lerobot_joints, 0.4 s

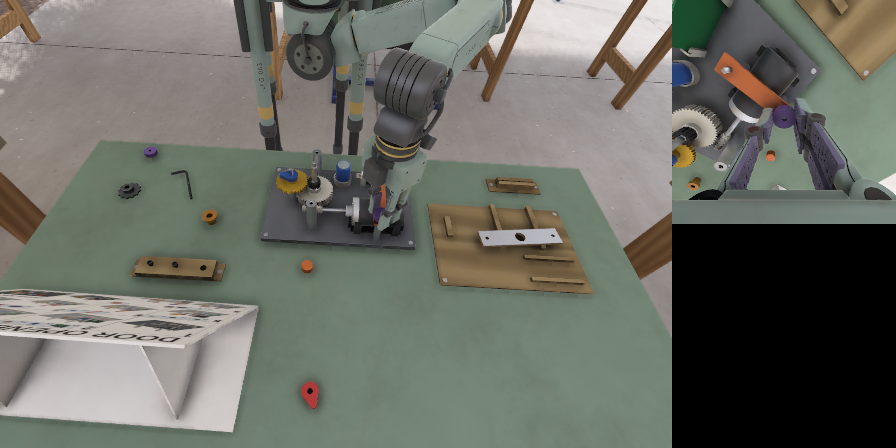R joints -70 113 81 111 66 90 -163, 657 77 939, 0 1 -100, 87 50 1, 26. Torso joints 606. Base. Camera 1026 -79 1411, -59 12 -80, 14 99 4
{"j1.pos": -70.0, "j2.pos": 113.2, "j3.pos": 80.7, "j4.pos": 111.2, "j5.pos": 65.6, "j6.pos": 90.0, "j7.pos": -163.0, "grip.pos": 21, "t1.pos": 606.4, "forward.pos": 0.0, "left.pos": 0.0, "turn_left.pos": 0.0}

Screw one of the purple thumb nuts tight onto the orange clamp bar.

{"j1.pos": -69.8, "j2.pos": 112.3, "j3.pos": 80.2, "j4.pos": 111.1, "j5.pos": 66.3, "j6.pos": 90.8, "j7.pos": -156.9, "grip.pos": 15, "t1.pos": 606.3, "forward.pos": 0.0, "left.pos": 0.0, "turn_left.pos": 0.0}
